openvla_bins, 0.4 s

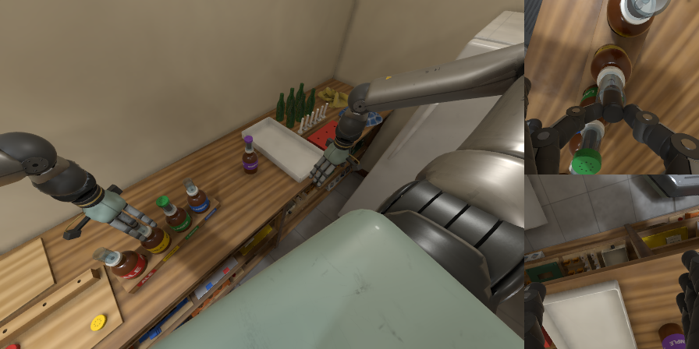R 268 -12 717, 1 61 79, -85 42 -31, 126, tips 0 -75 145, 23 74 147, 0 74 147, -23 74 147. L -418 146 562, 0 60 80, -92 -30 23, 17, tips 0 20 145, 23 -82 144, 0 -15 146, -23 -78 145. Base. Camera 1657, 0 -61 -79

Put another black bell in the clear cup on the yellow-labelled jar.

128 128 128 128 128 128 255 128 128 128 128 128 128 128 128 128 128 128 128 128 133 134 128 128 128 3 128 128 128 128 128 128 128 128 128 128 128 128 128 128 128
